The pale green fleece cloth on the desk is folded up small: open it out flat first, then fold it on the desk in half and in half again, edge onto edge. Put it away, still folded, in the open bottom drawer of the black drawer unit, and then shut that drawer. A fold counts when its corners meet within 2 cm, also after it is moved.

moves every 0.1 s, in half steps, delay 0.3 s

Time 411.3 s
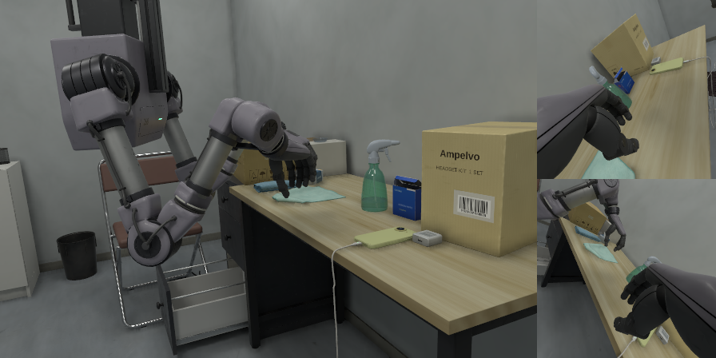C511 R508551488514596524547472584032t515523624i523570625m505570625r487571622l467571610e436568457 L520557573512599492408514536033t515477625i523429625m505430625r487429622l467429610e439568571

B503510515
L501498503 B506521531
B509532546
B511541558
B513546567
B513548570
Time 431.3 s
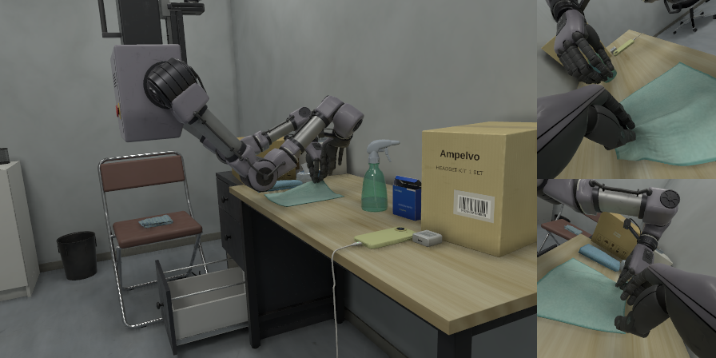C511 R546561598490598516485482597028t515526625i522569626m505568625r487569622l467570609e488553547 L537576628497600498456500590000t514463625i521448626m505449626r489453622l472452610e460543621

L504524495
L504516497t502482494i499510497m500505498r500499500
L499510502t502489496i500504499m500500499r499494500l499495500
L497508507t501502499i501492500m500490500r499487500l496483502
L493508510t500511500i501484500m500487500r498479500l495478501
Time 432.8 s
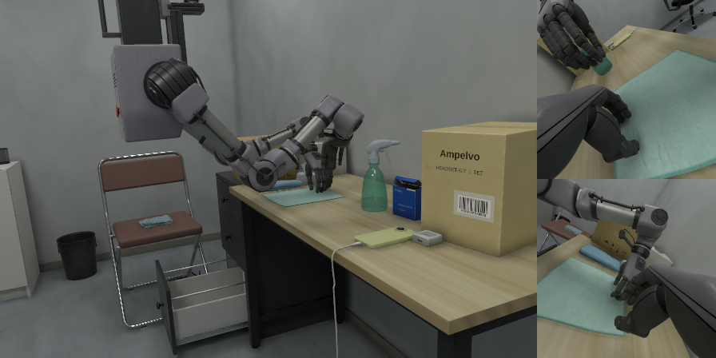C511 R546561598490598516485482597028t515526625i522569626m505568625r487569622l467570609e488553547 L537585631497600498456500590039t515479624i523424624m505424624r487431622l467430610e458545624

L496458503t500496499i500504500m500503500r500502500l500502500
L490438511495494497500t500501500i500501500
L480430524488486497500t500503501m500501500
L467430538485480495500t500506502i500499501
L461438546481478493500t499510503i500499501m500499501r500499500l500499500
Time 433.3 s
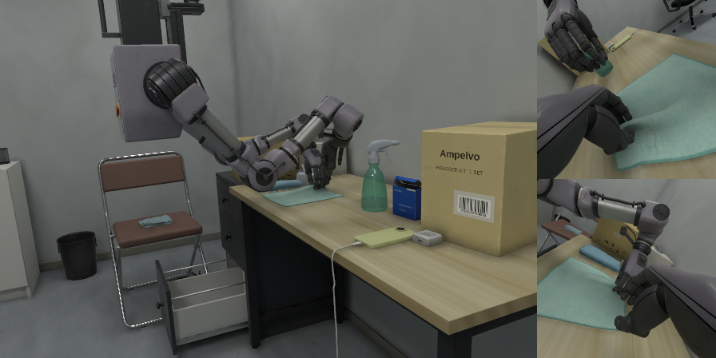C511 R546561598490598516485482597028t515526625i522569626m505568625r487569622l467570609e488553547 L536581633497600499456500590013t516460621i522432624m505432624r487432622l467431610e458545625

L464450540483480494500t499512503i500499501r500498500l500498500
L472464531486484496500
L486480516
L497494505496498500500
hold
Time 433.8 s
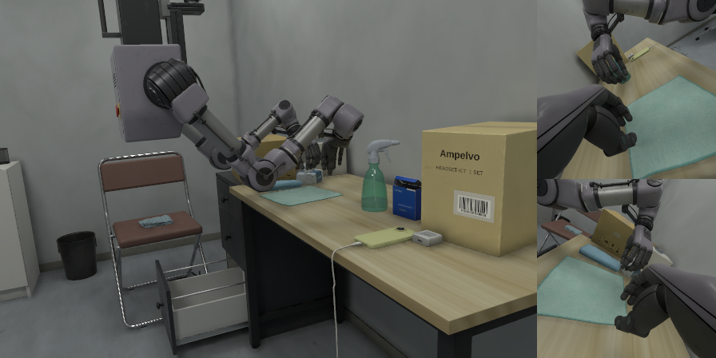C511 R545561599490598516485482597028t515526625i522569626m505568625r487569622l467570609e488553547 L528564641504599486442514580023t515470624i522432625m505432625r487433622l468432610e451551633

hold
R508514517495494497500 L507514503504502502500
R516532536492486494500 L518532508509504504500
R526548558488476492500 L530548516515506505500
R530558567485472491500 L535558519517508506500
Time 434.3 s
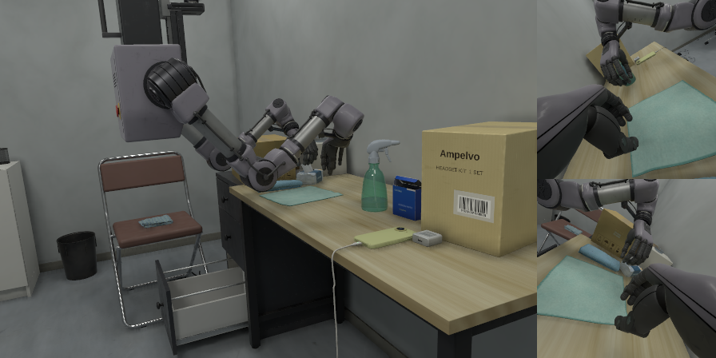C511 R546561598490598516485482597028t515526625i522569626m505568625r487569622l467570609e488553547 L527561643505598482439518578028t515474625i522432625m505432625r487432622l467431610e449552637

R529560566483470490500 L533562515517510506500
R522560557485472491500 L528562511516508508500
R514552537490482493500 L519552507511504505500
R507546519 L510546502
R501536503 L502536501
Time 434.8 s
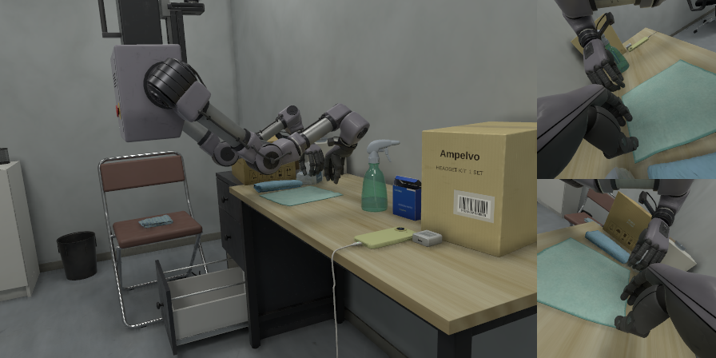C511 R552574612494600503465495594028t515526625i522569626m505568625r487569622l467570609e493540561 L534574647499600493444505582028t515474625i522432625m505432625r487432622l467431610e455547636

R498528499t500502500i500498500m500498500r500498500l500498500 L498528499501500498500t500497500i500501500m500501500r500502500l501503500
R499514502t500505500i499494500m500495500r500495500l501495500 L501514498t500494500i500504500m500505500r500505500l501506500
R500506504 L502506496r500505500
R496506505t500505500i499494500m500495500r500495500l501495500 L501508494t500494499i500504500m500504500r500506500l501507499
R494508504t500505500i499494500m500495500r500495500l501495500 L502508492t500494500i500505500m500505500r500506500l501507499
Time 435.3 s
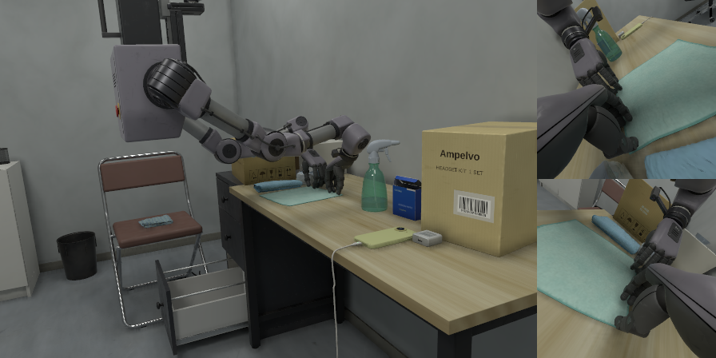C511 R554585617497600498458500591027t515526625i522568626m505568625r487569622l467569609e496534565 L536585648497600498445500584027t515474625i522432625m505432625r487432622l467431610e457546636

R494508504t500505500i499493500m500495500r500495500l501495500 L502506492r500506500l501506500
R494508504t500506499i499493499m500495500r500495500l501495500 L499506493t500496500i500504500m500504500r501506500l501504500
R494508504t500506499i499493499m500495500r500495500l501495500 L499508493t500494499i500504500m500504500r501506500l501504500
R494508504t500506499i499493499m500495500r500495500l501495500 L500508491t500494499i500504500m500504500r501506500l501505500
R494506504m500495500r500495500l501495500 L500506491i500504500m500504500r501506500l501505500
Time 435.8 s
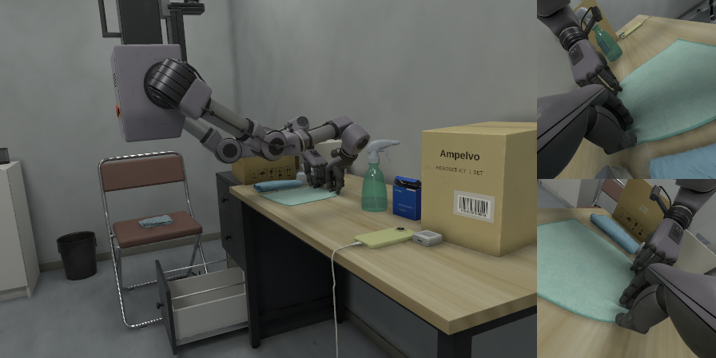C511 R554585618497600499458500591014t515531625i522560626m505560625r488561622l469561609e496533566 L538585647498600499445500584014t515468625i522438625m505439625r488441622l470442609e457545635

R495506502t500504500i499494500m500495500r500495500l501495500 L499506493t500495500i500504500m500504500r501506500l501505500
Rt500505500i499494499m500495500r500495500l501494500 Li500504500m500504500r500505499l501505500
R496506500t500501500i499494499m500495500r500495500l501494500 L497506496t501495500i500504500m500504501
Rm500494499r500495500 Lt501497499i500505500m500504500
R496508498t500508498m500498499 Lt501498499i500505500m500505500
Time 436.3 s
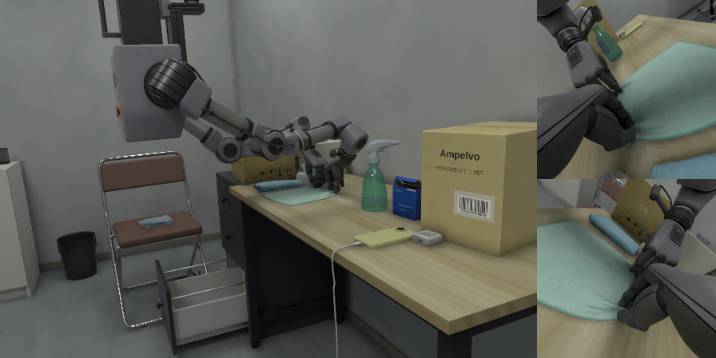C511 R553585620497600499458500591003t515535625i521553626m505553625r489554622l470554610e496533566 L538585646498600499445500584003t514462624i521445625m505445625r489450622l471448609e458545634

Rt501515496i500494498m500497498 L496508498i499506499m500501500
Rt502520494i499492497m500496498 Lt501493498i500503498m500501499
Rt502520494 Lt501487497i500505498m500502499
Rm500495498 Lt502481494i499507497m500503498
Lt502480493m500504498
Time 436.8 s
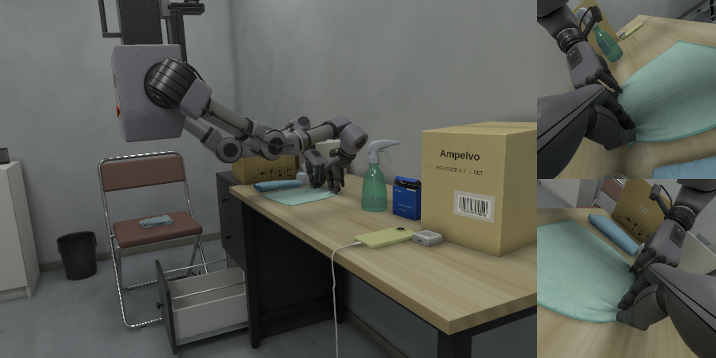C511 R553585620497600499458500591001t515534625i521550625m505551626r489547622l472548610e495533567 L539585645498600499445500584000t515464625i521449626m505449626r489453621l472452609e458545634

R495506496502500501500i499490496 L494506499i499508496m500505498
R493492492507500503500 L490492498493500497500
R487476490516500508500 L485476495485500491500
R479458484527500508500 L475458493479498484500
R473450478532502506500 L467450489475496477500
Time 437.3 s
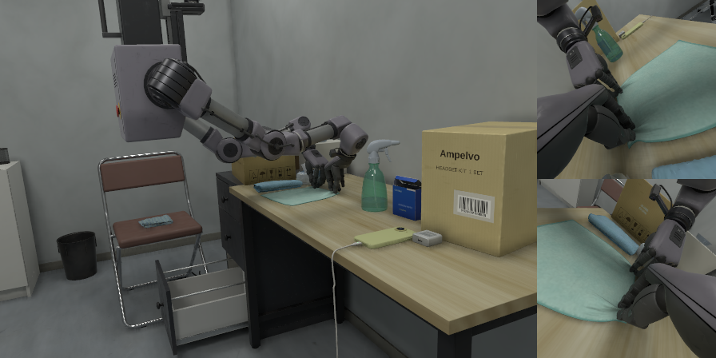C511 R553585620497600499458500591000t515536625i521550626m505550626r489547622l472548610e495533567 L539585645498600499445500584000t514463625i521450626m505449625r489453621l472452609e458545634

R463452471535502505500 L456452482475496473500
R452460466536504504500 L445460476479496470500
R443470462537506497500 L438470473484496468500
R439480460536508493500 L435480470487494465500
R435492459534510489500 L430492465492490465500
